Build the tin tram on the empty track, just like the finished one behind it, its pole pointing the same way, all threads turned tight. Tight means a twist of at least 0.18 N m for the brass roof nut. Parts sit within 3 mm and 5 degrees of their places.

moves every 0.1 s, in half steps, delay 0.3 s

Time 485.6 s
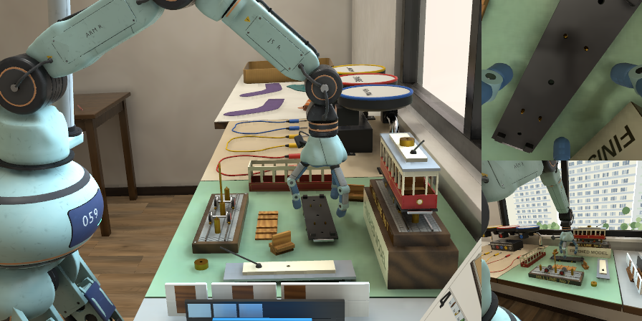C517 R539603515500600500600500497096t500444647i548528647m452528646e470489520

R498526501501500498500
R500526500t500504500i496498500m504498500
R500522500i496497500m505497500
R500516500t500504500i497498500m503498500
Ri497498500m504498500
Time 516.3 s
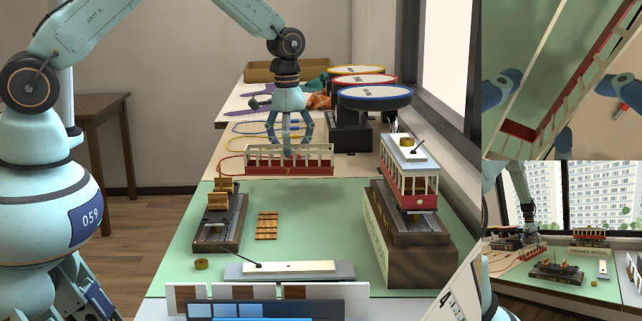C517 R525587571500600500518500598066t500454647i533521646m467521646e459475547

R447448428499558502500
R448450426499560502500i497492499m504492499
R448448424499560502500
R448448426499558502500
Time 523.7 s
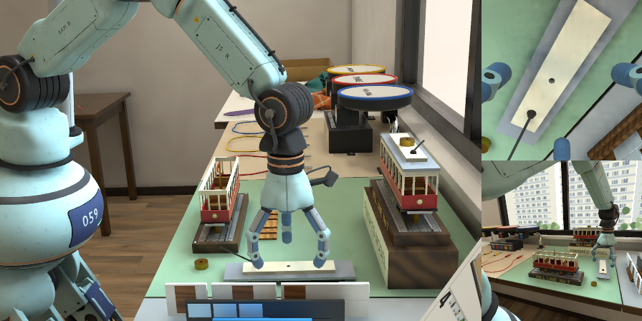C517 R516602457499600501495501400097t500443647i549528647m451528646e458485490

hold
R502510501
R502520501499502498500
R502526501
R500526500t500505500i497498500m504498500
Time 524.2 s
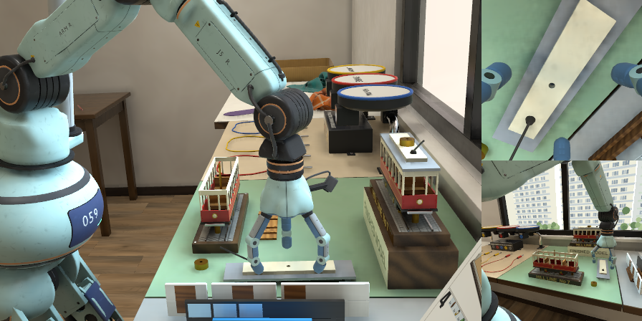C517 R516604457500600501495501400097t500443647i549528647m451528646e459486490

R500522500t500504500i496497500m505497500
R500514500t500504500i497498500m504497500
R500506500t500509500i490494500m510494500
Rt500509500i490494500m510494500
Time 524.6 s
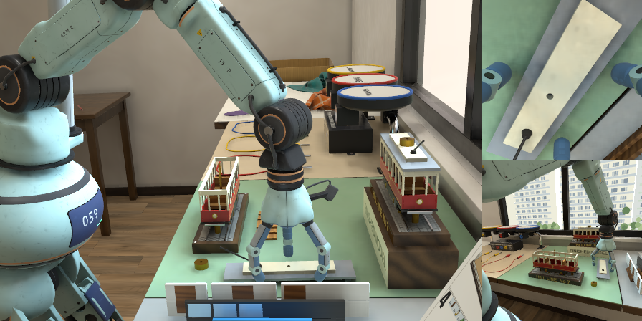C517 R516608457501600500494500400097t500443647i549528647m451528646e461489489

Rt500511500i491495500m505497500
Rt500499500i501500500m504497500
Rt500501499i498498499m502498499
Rt500505499i494495499m507494499
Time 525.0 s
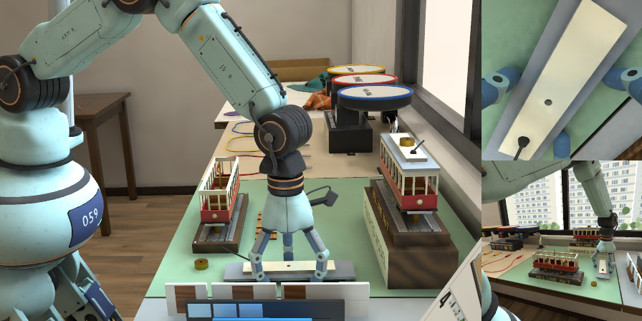C517 R516611457501600500494500400078t500451647i540524647m460524647e461490489

Rt500510499i489492498m510493498
R500498500t500511499i490492498m510493498
R500488500t500513498i491492498m508492498
R500476500i494492499m505492499
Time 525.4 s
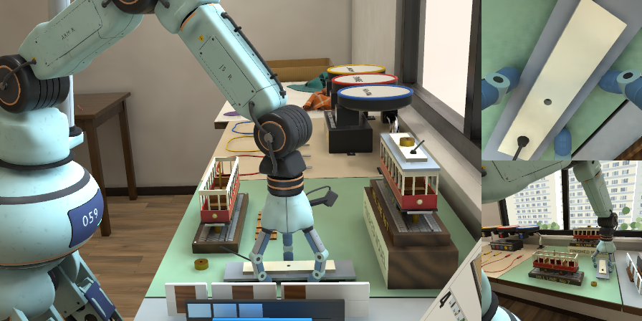C517 R516611457501600500494500400074t500451647i537523647m464522646e461490489

R500462500t500512499i496492499m503492499
R500450500m503491499
R501430498
R500412500i497491498
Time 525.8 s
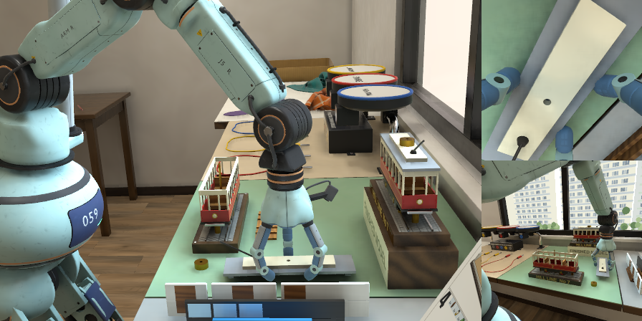C517 R516609457501600500494500400068t500452646i532522646m468522646e460488490

R499400504500496500500
R497398510499492502500i498490498m502491499
R489410524499482502500
R482426543500470500500t500513498i493494498m507494498
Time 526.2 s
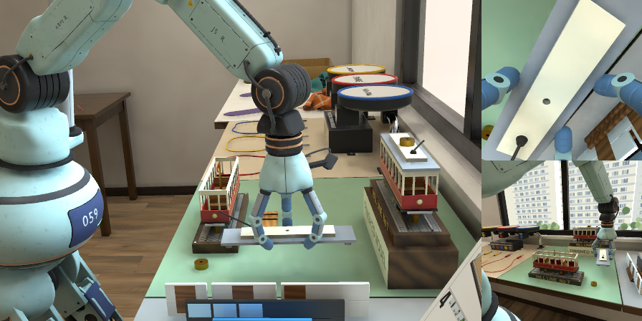C517 R516594457501600500494500400068t500451647i532521646m467521646e456480492

R470454564500454500500
R464478581499442502500
R458492592501434502500
R457496598501430502500
